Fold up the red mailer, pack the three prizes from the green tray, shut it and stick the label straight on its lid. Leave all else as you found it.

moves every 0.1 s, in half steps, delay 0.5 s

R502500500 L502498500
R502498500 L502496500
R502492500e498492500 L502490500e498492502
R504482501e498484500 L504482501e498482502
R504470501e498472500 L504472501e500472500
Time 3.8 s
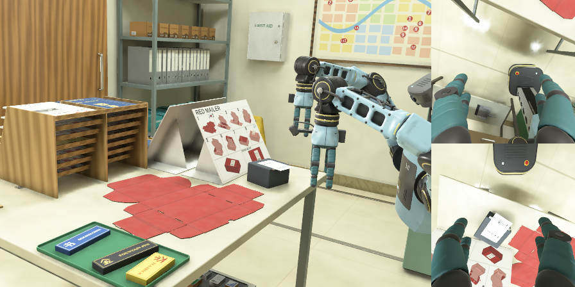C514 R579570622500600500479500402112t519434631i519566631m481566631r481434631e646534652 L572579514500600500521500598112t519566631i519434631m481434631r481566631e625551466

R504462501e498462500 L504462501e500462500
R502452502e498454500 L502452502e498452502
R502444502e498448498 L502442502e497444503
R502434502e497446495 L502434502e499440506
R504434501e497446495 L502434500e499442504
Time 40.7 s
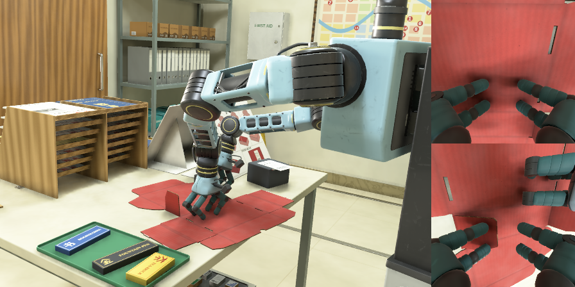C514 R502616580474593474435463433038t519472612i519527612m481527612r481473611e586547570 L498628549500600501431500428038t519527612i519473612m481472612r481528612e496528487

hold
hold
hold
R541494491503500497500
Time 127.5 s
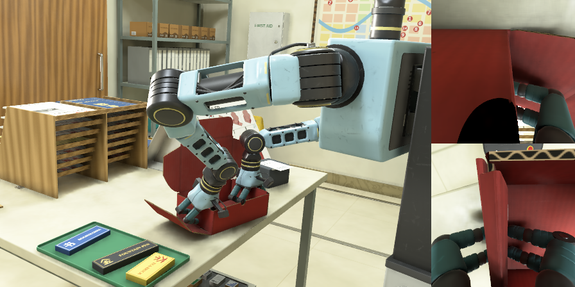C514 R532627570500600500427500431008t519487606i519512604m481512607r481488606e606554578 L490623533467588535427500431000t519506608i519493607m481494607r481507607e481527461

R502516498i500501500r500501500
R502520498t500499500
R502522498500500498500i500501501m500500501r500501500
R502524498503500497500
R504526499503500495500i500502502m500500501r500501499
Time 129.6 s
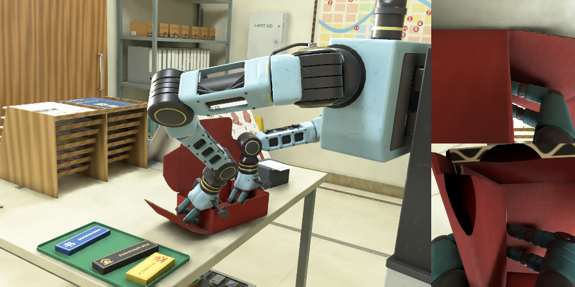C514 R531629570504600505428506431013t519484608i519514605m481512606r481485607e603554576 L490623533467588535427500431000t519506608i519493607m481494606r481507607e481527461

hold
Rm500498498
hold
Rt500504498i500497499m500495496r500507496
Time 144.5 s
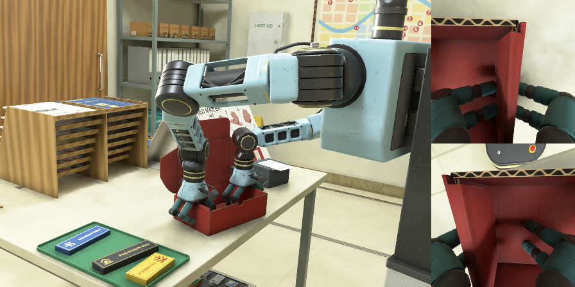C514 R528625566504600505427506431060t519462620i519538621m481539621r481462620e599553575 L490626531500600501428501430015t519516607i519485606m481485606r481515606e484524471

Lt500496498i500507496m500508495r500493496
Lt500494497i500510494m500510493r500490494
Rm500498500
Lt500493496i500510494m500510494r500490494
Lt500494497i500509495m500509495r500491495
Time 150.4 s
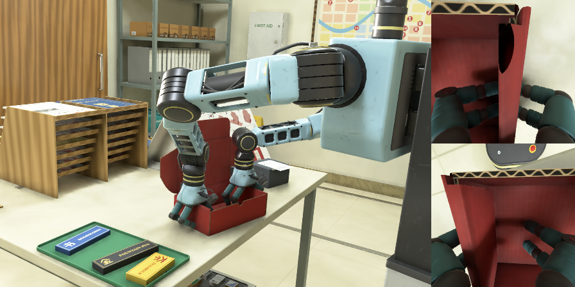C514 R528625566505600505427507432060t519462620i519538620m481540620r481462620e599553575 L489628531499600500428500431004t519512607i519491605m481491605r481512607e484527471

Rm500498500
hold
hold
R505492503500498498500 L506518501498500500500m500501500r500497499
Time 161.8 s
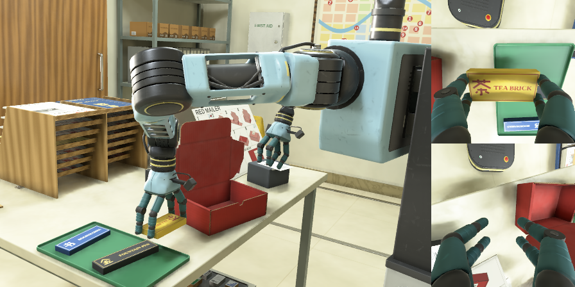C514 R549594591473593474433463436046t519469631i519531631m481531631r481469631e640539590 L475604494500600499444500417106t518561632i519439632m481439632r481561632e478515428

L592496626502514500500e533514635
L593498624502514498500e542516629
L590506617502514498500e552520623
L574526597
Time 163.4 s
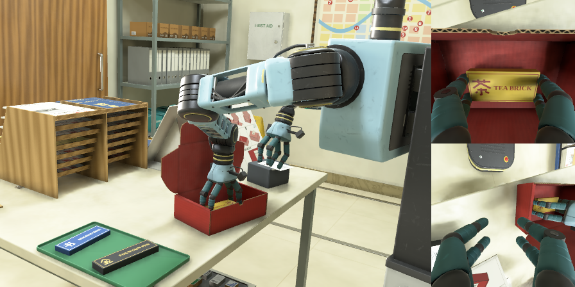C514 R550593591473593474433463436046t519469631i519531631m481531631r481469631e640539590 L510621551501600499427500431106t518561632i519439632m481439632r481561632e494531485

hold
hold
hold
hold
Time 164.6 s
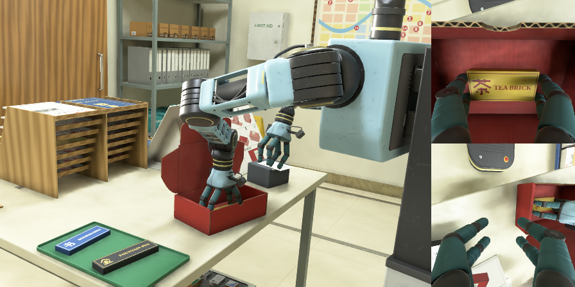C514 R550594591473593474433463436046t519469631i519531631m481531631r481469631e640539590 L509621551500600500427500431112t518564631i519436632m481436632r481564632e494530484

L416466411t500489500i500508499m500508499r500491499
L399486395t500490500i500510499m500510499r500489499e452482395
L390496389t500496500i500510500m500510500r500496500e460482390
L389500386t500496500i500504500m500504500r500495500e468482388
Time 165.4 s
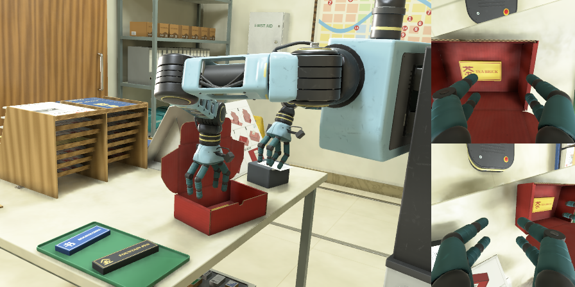C514 R550593591473593474433463436046t519469631i519531631m481531631r481469631e640539590 L495601536500600501427500431071t518542631i519454631m481455631r481544631e480517463

L388506425490546500500t500502500i500498500m500498500r500502500
L385508439487560501500t500502500i500498500e499504494
Re498500500 L384510449488572499500e499504514
L383510457487582501500
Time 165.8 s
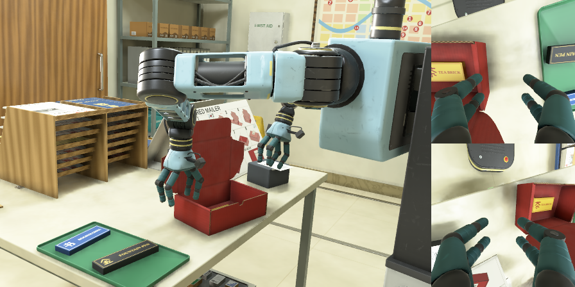C514 R550593591473593474433463436046t519469631i519531631m481531631r481469631e640539590 L476601518500600501425501434061t518538631i519461631m481462631r481538631e477516445

L384510459485586501500
L386510461485588501500
L386510461485590501500
L385510463485590501500
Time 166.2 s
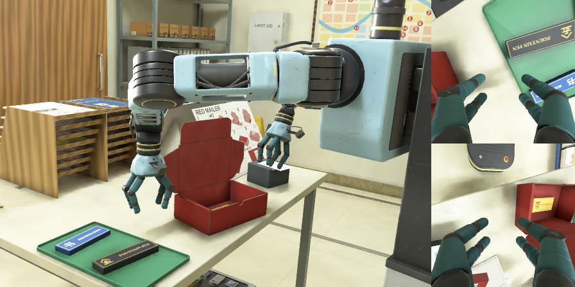C514 R549593591473593474433463436046t519469631i519531631m481531631r481469631e640539590 L457603506501600495410498456061t518539631i519462631m481462631r481538631e477517441

L391510465485586501500
L421506476489562502500
hold
hold
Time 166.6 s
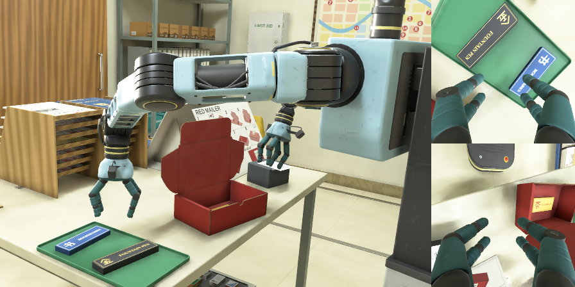C514 R549593591473593474433463436046t519469631i519531631m481531631r481469631e640539590 L437605499498599488400498503062t518539631i519461631m481461631r481539631e477519447

hold
hold
L502500498
L507516506504500499500
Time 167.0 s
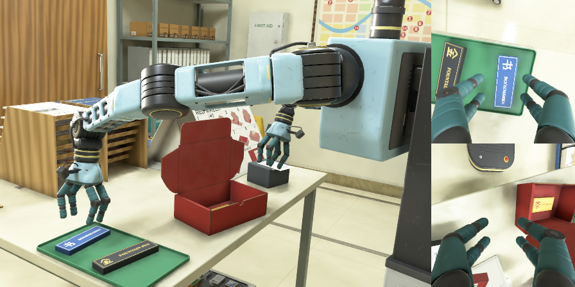C514 R549593591473593474433463436046t519469631i519531631m481531631r481469631e640539590 L421606493493598483411501546062t518539631i519461631m481461631r481539631e479524456

L514544518512500494500
L519564523514498493500
L518566521512498494500
L513556513509498498500
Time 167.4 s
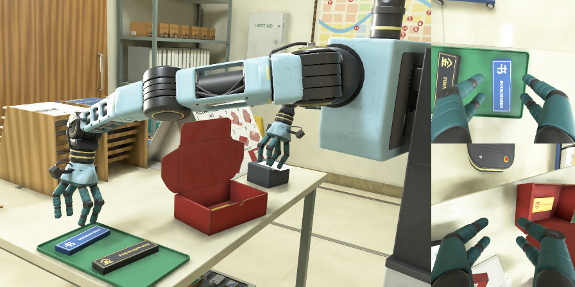C514 R550593591473593474433463436046t519469631i519531631m481531631r481469631e640539590 L420606493491598483412500548062t518539631i519461631m481461631r481539631e479524456

L507546506504500499500
L504534501
L504518499e523522536
Le508508510
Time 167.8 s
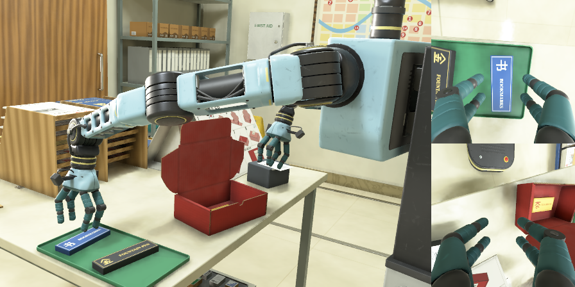C514 R549593591473593474433463436046t519469631i519531631m481531631r481469631e640539590 L421612496494599487412501548062t518539631i519461631m481461631r481539631e480528458

L505500497
Lt500495500i500505500m500505500r500495500
hold
Lt500495500r500495500
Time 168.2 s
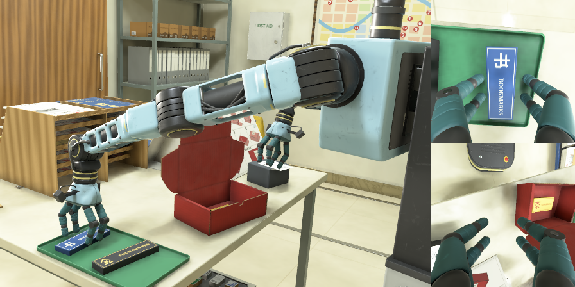C514 R549593591473593474433463436046t519469631i519531631m481531631r481469631e640539590 L422621497496599491412501547062t518539631i519461631m481461631r481539631e486536467

Lt500495500i500505500m500505500r500495500
L505496497t500495500i500505500m500505500r500495500
Lt500495500i500505500m500505500r500495500
Lt500499500i500501500m500505500r500495500
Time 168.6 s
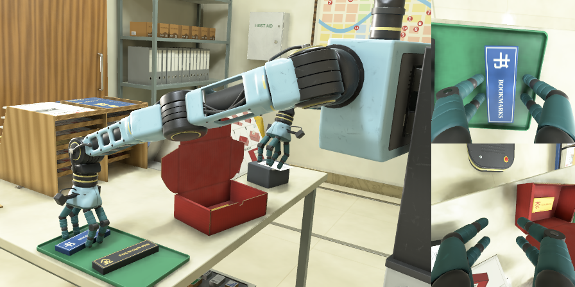C514 R549593591473593474433463436046t519469631i519531631m481531631r481469631e640539590 L422622498496599491412500547060t518538631i519462631m481461631r481538631e486537468

Lt500497499i500504499m500504499
Lt500491498i500515497m500514497r500487497
Lt500484496i500524494m500523494r500478494
Lt500483495i500526492m500526492r500474492
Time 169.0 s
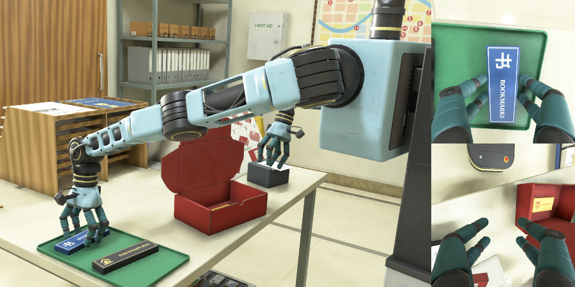C514 R550593591473593474433463436046t519469631i519531631m481531631r481469631e640539590 L422622498495599491412500547048t518531631i519467631m481467631r481532631e486537468

hold
Lt500484496i500526492
hold
hold
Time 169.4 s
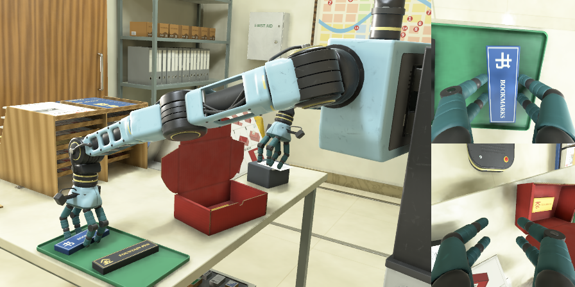C514 R549593591473593474433463436046t519469631i519531631m481531631r481469631e640539590 L422622498495599491412500547045t518530631i519469631m481469631r481530631e486537468

hold
L505488497
L505474497
L503452497
L505434495
L505434495e475448457
L505454497
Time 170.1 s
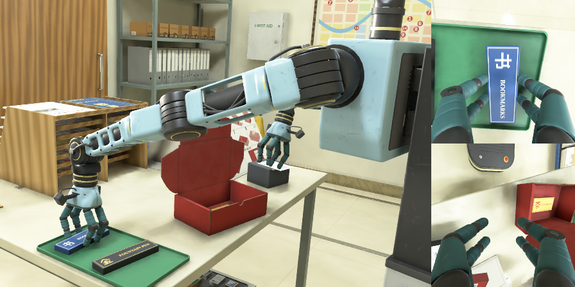C514 R549593591473593474433463436046t519469631i519531631m481531631r481469631e640539590 L422622498496599491412501547044t518529630i519469631m481469631r481530631e486536467

hold
hold
hold
hold
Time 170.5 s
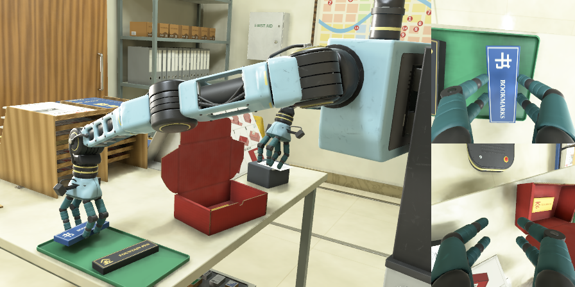C514 R549593591473593474433463436046t519469631i519531631m481531631r481469631e640539590 L422613497495599491412500547044t518529630i519469631m481469631r481530631e480528458

L549486509500508500500
L596476518500518500500
L639466528500526500500
L655462529500530500500e490450434
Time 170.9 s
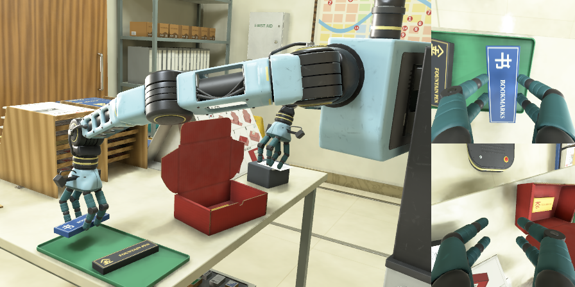C514 R549594591473593474433463436046t519469631i519531631m481531631r481469631e640539590 L422611497495599491412500547044t518529630i519469631m481469631r481530631e480526457

L656462536500528498500i500517495e494464462
L655466542500528498500t500499500i500503499e497470487
L632474543499522496500i500499501
L586484528
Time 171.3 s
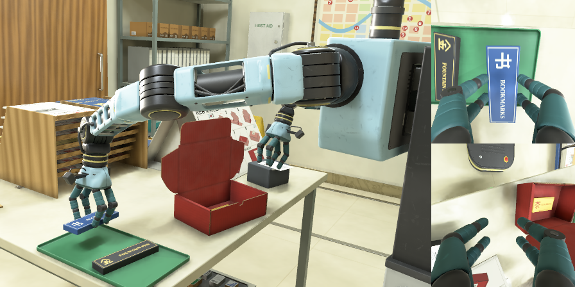C514 R549594591473593474433463436046t519469631i519531631m481531631r481469631e640539590 L431609500494599491415500552044t518529630i519469631m481469631r481530631e478523452

L542492514
L514498503500502498500
L504498499
hold
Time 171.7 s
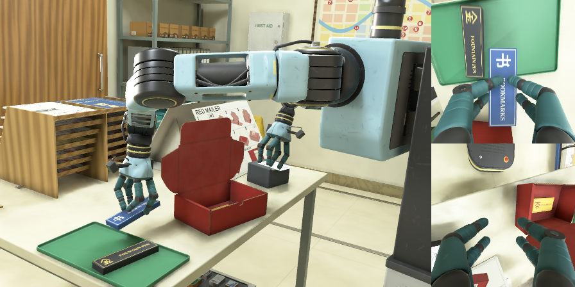C514 R550594590473593474433463436046t519469631i519531631m481531631r481469631e640539590 L456603506492599492424499565005t519514627i519493625m481469631r481530631e477516443

hold
hold
hold
hold
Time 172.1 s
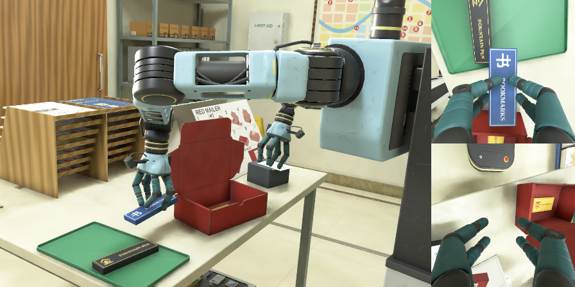C514 R549593591473593474433463436046t519469631i519531631m481531631r481469631e640539590 L463602509493599492427500568006t519515627i519492625m481469631r481530631e477515444

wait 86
L512494503494502507500
L522490509489504512500
L533486516484506517500
L537484517482506516500
L540484522484504517500
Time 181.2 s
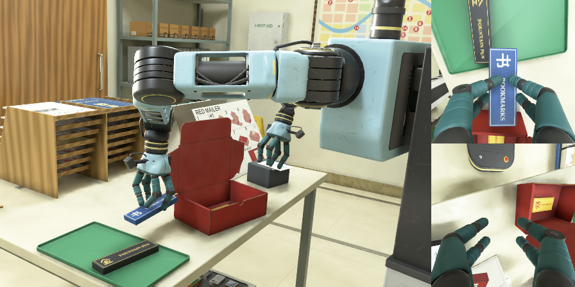C514 R549593591473593474433463436046t519469631i519531631m481531631r481469631e640539590 L463602509493599492427500569006t519515627i519492625m481469631r481530631e477515444

L543486526486504515500
L550490534489504512500
L554492541490504508500
L562494551
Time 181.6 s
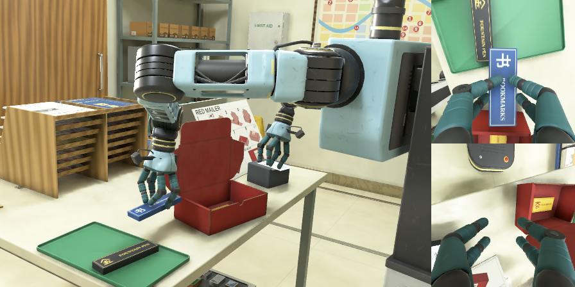C514 R549593591473593474433463436046t519469631i519531631m481531631r481469631e640539590 L467600511485598485429500570007t519515627i519492625m481469631r481530631e477514449

L567496558495500503500e524506575
L574498564e529504579
L575498566500500502500
L577498569
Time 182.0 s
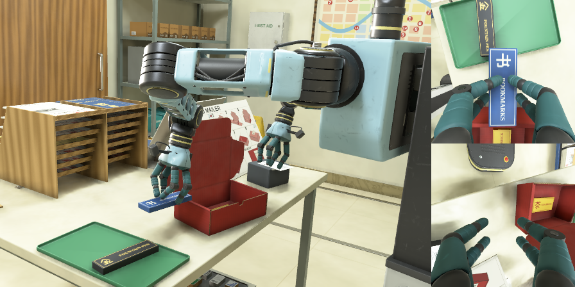C514 R550593591473593474433463436046t519469631i519531631m481531631r481469631e640539590 L475598516478595479431500572007t519515627i519492625m481469631r481530631e478513458

L577498569
L577498569
L577498569
L575502566
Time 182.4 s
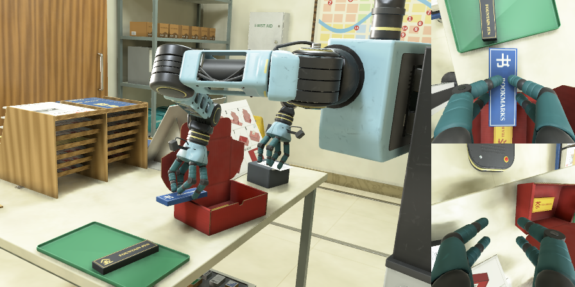C514 R550593591473593474433463436046t519469631i519531631m481531631r481469631e640539590 L486598526476594476431501572007t519515627i519492625m481469631r481530631e483514471

L572508564
L560524553e558522559
L544542539
L527558525
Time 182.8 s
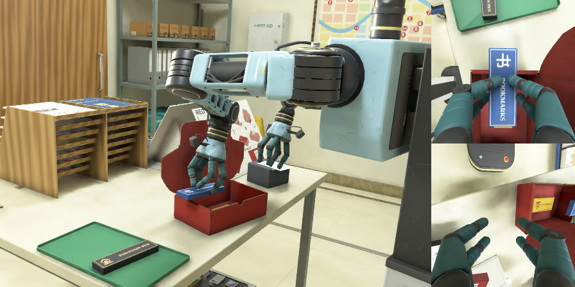C514 R550594591473593474433463436046t519469631i519531631m481531631r481469631e640539590 L498598538476594476431501572007t519515627i519492625m481469631r481530631e490517483

L517566514
L507566506
L502562498
L500548498
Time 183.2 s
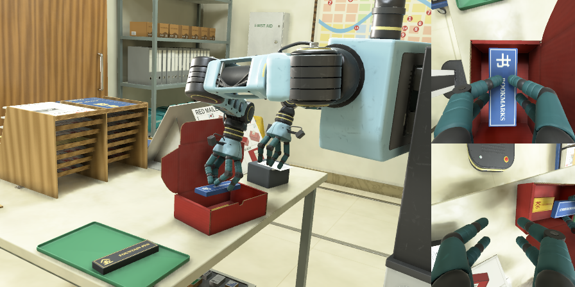C514 R550594591473593474433463436046t519469631i519531631m481531631r481469631e640539590 L509601548476594476431501572007t519515627i519492625m481469631r481530631e500521493

L501536496
L500520498
hold
L499502496
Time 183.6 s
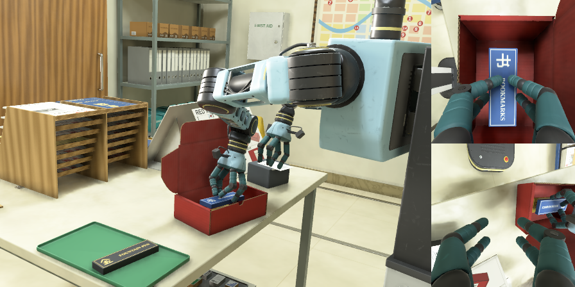C514 R550593591473593474433463436046t519469631i519531631m481531631r481469631e640539590 L511611550476594476431501572007t519515627i519492625m481469631r481530631e504526496

hold
hold
hold
Lm500525493r500476493
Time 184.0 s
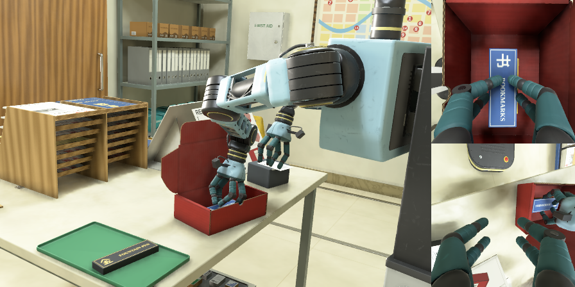C514 R550593591473593474433463436046t519469631i519531631m481531631r481469631e640539590 L511617550476594477431500572007t519515627i519492625m481469631r481530631e507531496

Lt500505502i500493503m500518496r500483496
Lt500515503i500480505m500504499r500497499
Lt500521503i500472505m500494500r500507500
Lt500518502i500477503m500493500r500509500
Lt500510501m500493500r500509500
Lm500496500r500505500
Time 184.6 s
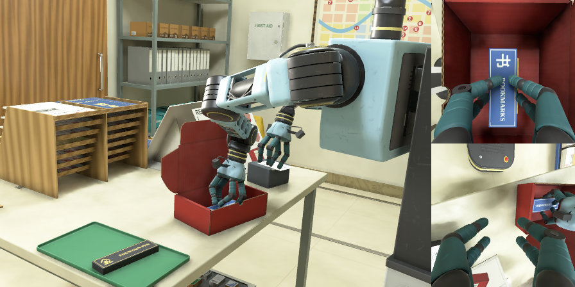C514 R550593591473593474433463436046t519469631i519531631m481531631r481469631e640539590 L511617550476594477431500572009t519516628i519491626m481469631r481530631e506531496

Li500497500r500501500
hold
hold
hold
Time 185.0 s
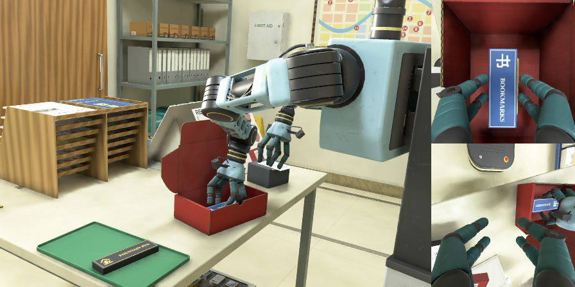C514 R550594591473593474433463436046t519469631i519531631m481531631r481469631e640539590 L511617550476594477431500572056t518537631i519465631m481463631r481537631e507531496

hold
L499498496
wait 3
L499474496502500498500
L497450495505500495500
L494426490513500487500e441450462
L486418478521500478500t500499500i500502500m500502500r500498500e420444439
